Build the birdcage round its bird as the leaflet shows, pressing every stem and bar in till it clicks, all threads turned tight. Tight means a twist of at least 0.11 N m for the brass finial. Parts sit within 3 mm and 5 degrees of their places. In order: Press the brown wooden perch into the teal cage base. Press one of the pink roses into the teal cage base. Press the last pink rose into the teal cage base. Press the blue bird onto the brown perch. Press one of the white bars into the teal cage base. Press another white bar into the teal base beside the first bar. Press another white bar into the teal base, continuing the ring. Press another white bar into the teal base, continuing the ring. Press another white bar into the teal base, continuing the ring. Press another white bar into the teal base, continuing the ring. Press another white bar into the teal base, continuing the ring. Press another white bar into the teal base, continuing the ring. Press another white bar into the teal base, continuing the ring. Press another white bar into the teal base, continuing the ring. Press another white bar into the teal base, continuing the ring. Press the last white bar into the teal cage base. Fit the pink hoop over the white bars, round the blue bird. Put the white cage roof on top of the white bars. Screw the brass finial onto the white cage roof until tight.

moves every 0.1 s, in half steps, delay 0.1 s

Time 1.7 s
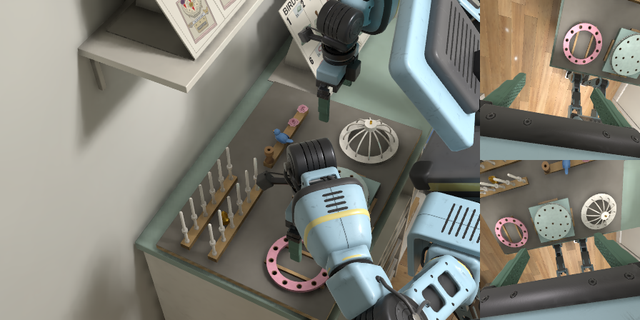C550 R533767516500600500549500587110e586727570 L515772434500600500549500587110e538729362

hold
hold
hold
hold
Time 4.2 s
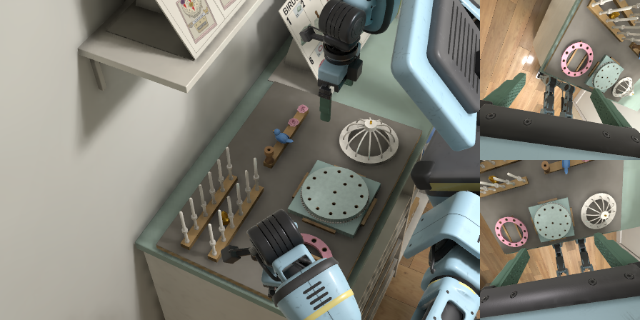C550 R533766516500600500549500587110e586727570 L501779420507595532517467593110e543755347

L482530514512496492500e478550505
L482528521511500490500e472546511
L481528527510502491500e468542517
Re500500500 L481528533508504493500e465538522
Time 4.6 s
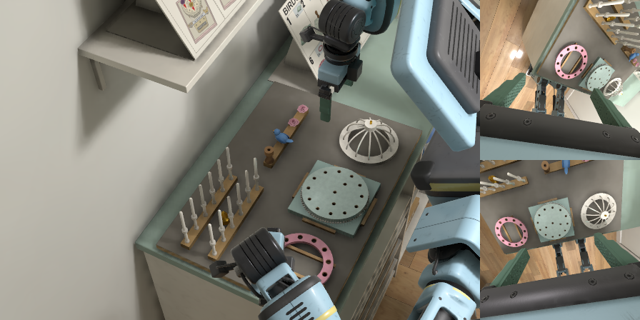C550 R533766516500600500549500587110e586727570 L497786422512591541512458590110e538766348

L483526539506504494500e462534525
L483520544504506494500e459526530
L486520547503508495500e459518534
L487516551499510496500e457508537
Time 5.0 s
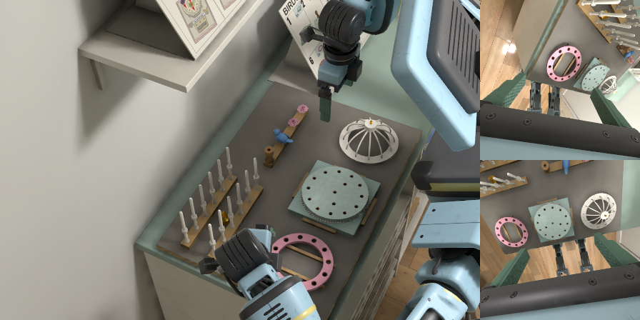C550 R533766516500600500549500587110e586727570 L493791430519588544513453587110e530773354

L487514551497510497500e457502541
L489510550496510499500e460496540
L491508549492510502500e461488542
L490504547490508503500e465482541
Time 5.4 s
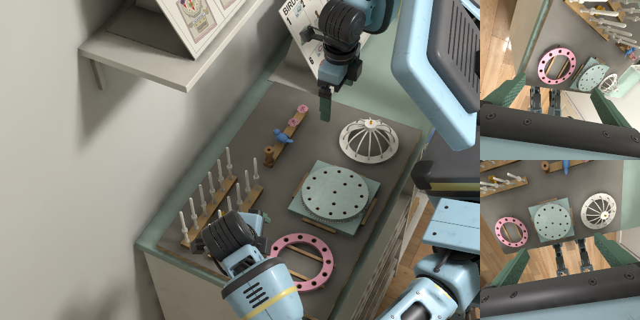C550 R533766516500600500549500587110e586727570 L490794441524588541519454587110e521774362

L491500543489508506500e469478540
L490498541489508506500e469472542
L489498537487508506500e473468540
L489494531486506509500e478466537
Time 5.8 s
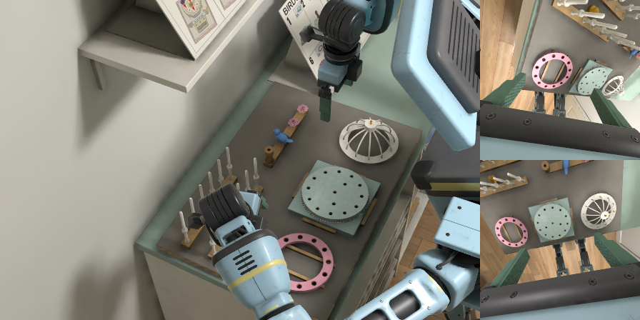C550 R533767516500600500549500587110e586728570 L488795451524591533525462589110e514769371

Re503494501 L488492527485506511500e482460535
L488494523485504511500e486462534
L485490518485502511500e489462531
L485488513487502511500e494456527
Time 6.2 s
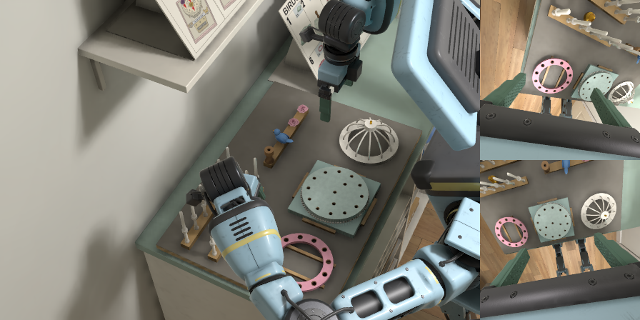C550 R533767516500600500549500587110e586727570 L485793457518596521531474591110e510761380

L486488509487502511500e497456524
L485486507487500513500e499462521
L487484504487500513500e500466519
L485486501489498510500e502466518
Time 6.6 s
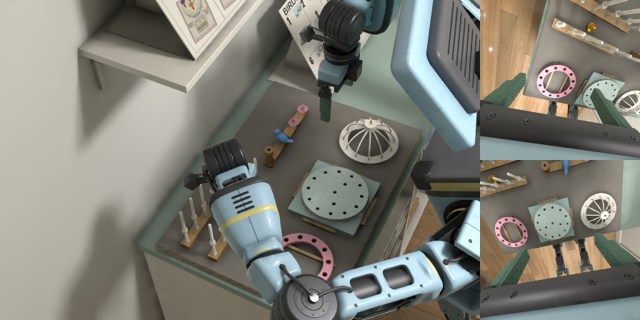C550 R533766516500600500549500587110e586727570 L482791459510599511534486593110e509752385

L487488500490498508500e503468516
L489488499492498507500e504474511
L491488499492500509500e503480510
L491492497494500506500e502484508
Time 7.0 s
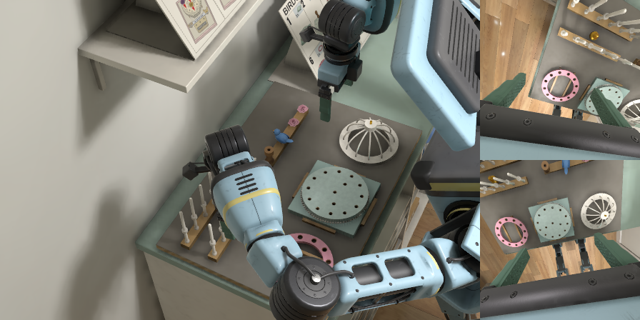C550 R533766516500600500549500587110e586727570 L480788459504600504533495594110e509746389

L493494498495498504500e502488506
L496494499e501492504
L497498499499500503500
hold
